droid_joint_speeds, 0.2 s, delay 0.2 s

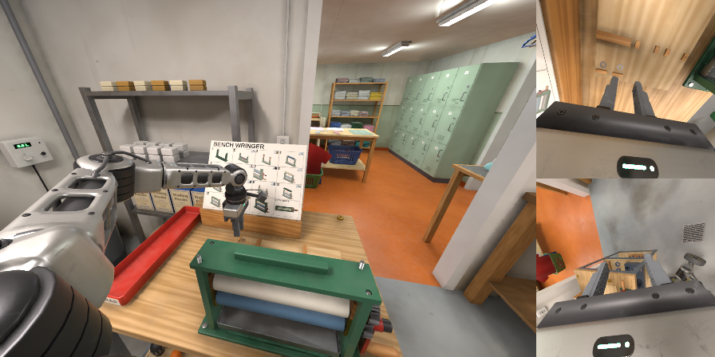R joints 106 93 -71 136 94 -93 -76, 338 -339 329, 48 0 -88, -77 -48 -42, 61. L joints 98 69 -113 85 95 -75 -49, 445 440 107, -1 0 -100, -90 -44 1, 27. Torso joints 468. Base. Head 37 25. Camera 113 56 535, 72 55 -42, 61 -79 0

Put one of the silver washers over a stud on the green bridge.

[-0.01, 0.01, -0.01, 0.02, -0.02, 0.02, 0.00, 0.44, -0.02, -0.04, -0.12, -0.04, 0.04, 0.14, -0.01, 0.76, 0.008, 0.000, 0.000, 0.00, 0.00, 0.00]
